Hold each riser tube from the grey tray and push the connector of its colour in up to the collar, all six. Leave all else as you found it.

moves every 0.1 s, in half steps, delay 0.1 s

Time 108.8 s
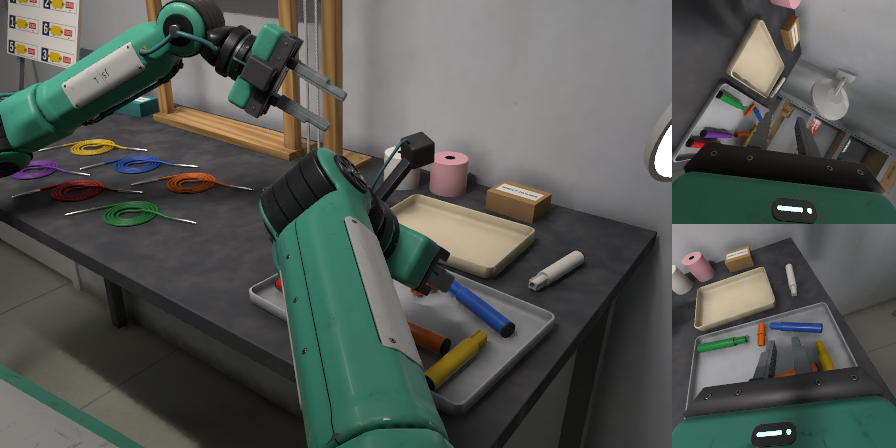C527 R528597404558564550565500424023e506575283 L502567456585547477549413506034e372582481

R495518566501510498500
R497528540501508498500
R499522517501504498500
hold
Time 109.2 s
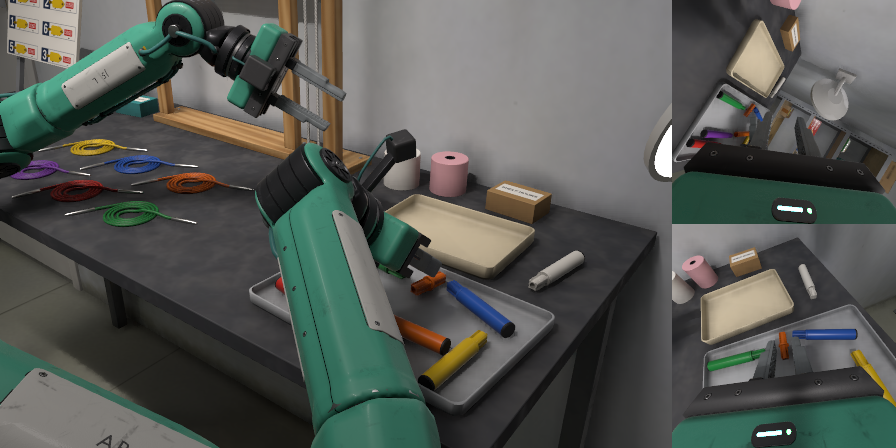C527 R527602417562563547561500420023e508589302 L502567456585547477549413506034e372583481

hold
hold
hold
R499508502
R499522504
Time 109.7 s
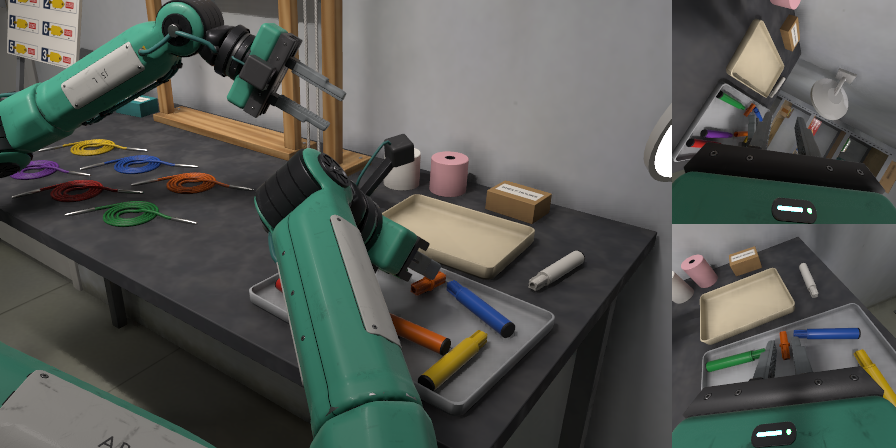C527 R527602417562563547561500420023e507589302 L502567456585547477549413506034e372583481

R499530504
R499528502
R496520501
R496512499
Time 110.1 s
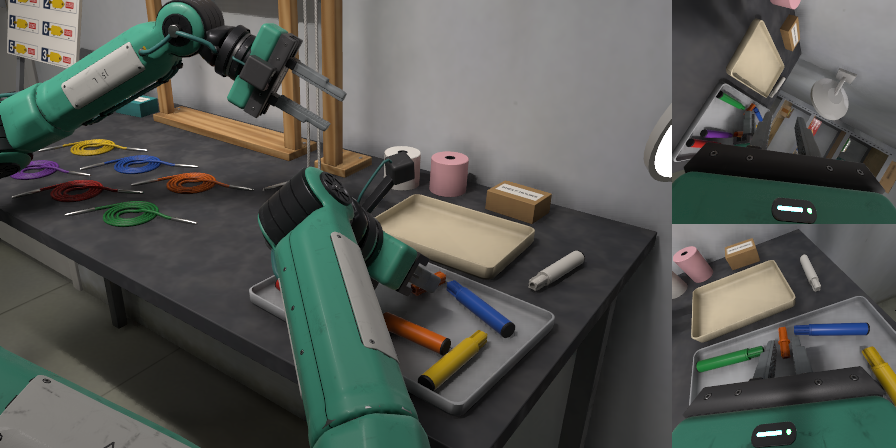C527 R528608418562563547561500420023e506592302 L502567456585547477549413506034e372583481

hold
hold
R499498498500500500477
hold
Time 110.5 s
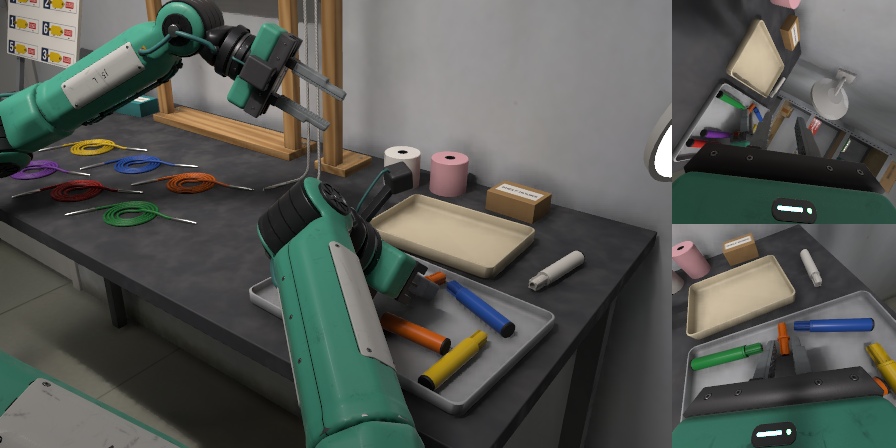C527 R527610418562563547561500420023e506592302 L502567456585547477549413506034e373583481

hold
hold
hold
hold
R496482501
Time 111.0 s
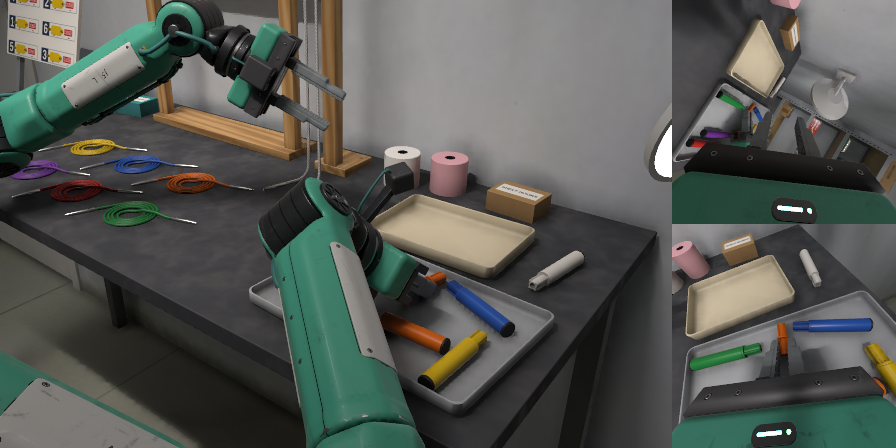C527 R528610418562563547561500420012e506592301 L502567456585547477549413506034e372583481

R496464501500498500500
R492450507503488503500
R486444515505478509500
R481444520506472513500
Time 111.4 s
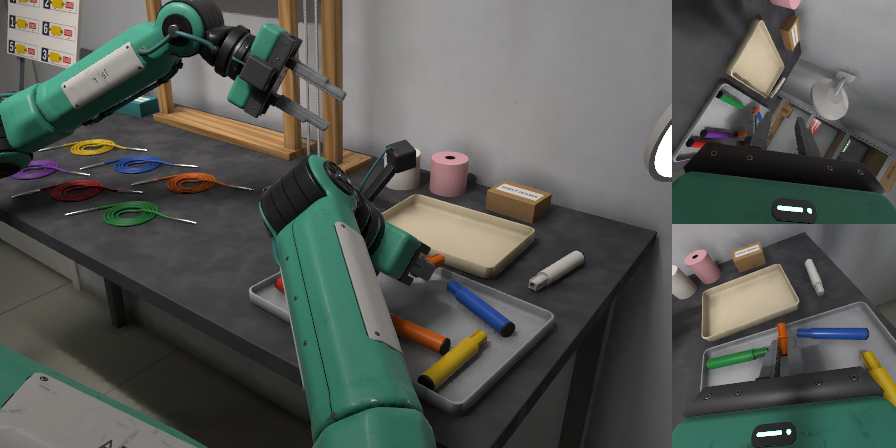C527 R527603419558563551565502424012e507590302 L502567456585547477549413506034e372583481

R480448523506470515500
R476452524506468515500
R472456527506468515500
R473458529506468515500e509482508
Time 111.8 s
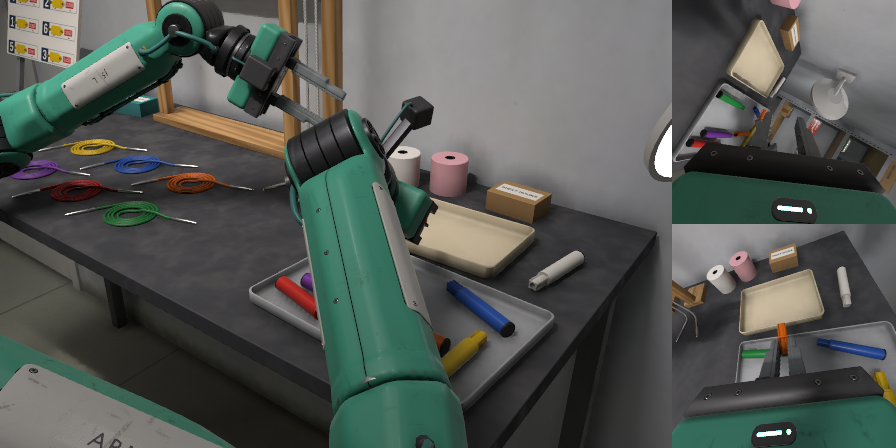C527 R522592424538566565579513441012e509585300 L502567456585547477549413506034e372583481

R473458529507468517500
R473458529507468517500
R471460529506466515500
R470460532506466515500
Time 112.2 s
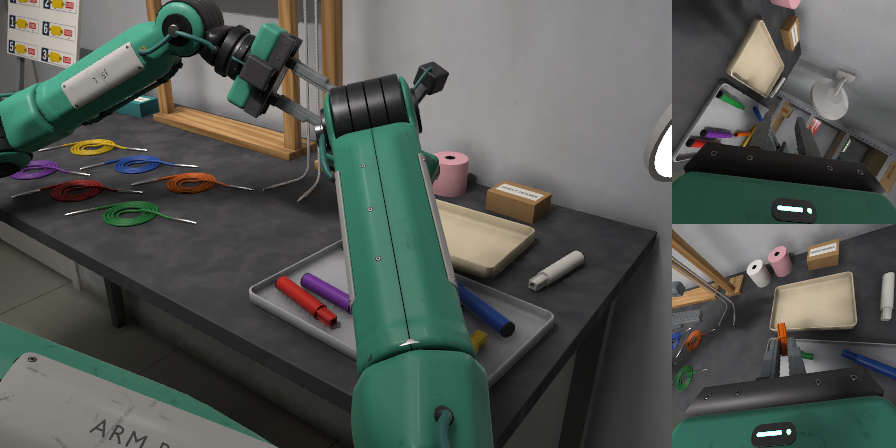C527 R517584430513566574589526462012e511582303 L502567456585547477549413506034e372583481

R472460531506468515500
R472460531506468515500
R472460531506468515500
R473464535506468515500
